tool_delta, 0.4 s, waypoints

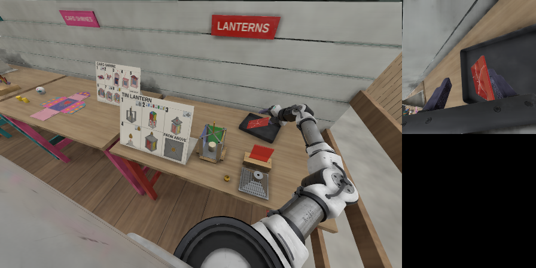R 390 509 650, -31 64 70, 67 67 -32, 73. Base. Camera 1406, 0 71 70, 100 0 0

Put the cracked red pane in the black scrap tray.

R499503501500500500511 B500500500
